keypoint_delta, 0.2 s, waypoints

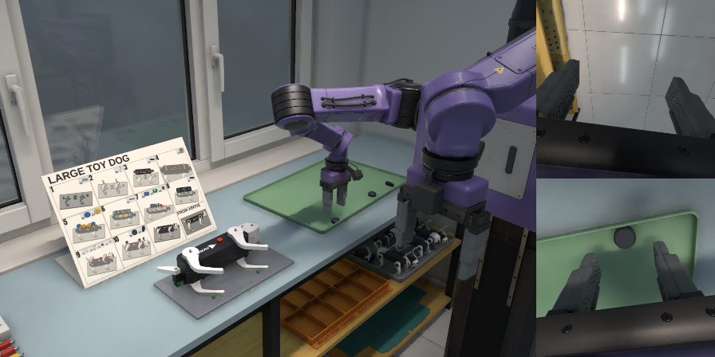R 199 680 1321, 0 100 0, -70 0 -72, 58. L 233 374 580, 0 100 0, 60 0 -80, 94. Base. Camera 1461, 0 41 91, 100 1 0

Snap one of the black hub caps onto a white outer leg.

R500504500499501501501501500 L500500500 B500500500
